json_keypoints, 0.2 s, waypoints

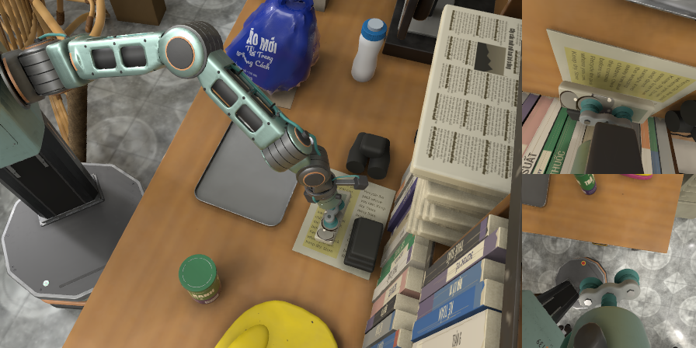R 479 7 348, 11 28 -95, 93 -38 0, 40. L 579 702 63, 30 25 -92, -64 77 0, 0. Camera 876 384 989, -45 20 -87, 44 90 -2
{"right": {"points": [465.6, -26.4, 462.3, 450.8, 18.3, 347.9, 506.4, -4.3, 347.6]}, "left": {"points": [543.0, 672.0, 173.3, 573.0, 710.2, 63.1, 585.8, 694.8, 63.1]}}

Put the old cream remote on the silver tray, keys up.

{"right": {"points": [466.0, -26.3, 462.1, 451.2, 18.4, 347.7, 506.8, -4.2, 347.4]}, "left": {"points": [518.7, 658.6, 174.1, 561.3, 707.0, 72.4, 574.1, 691.6, 72.4]}}
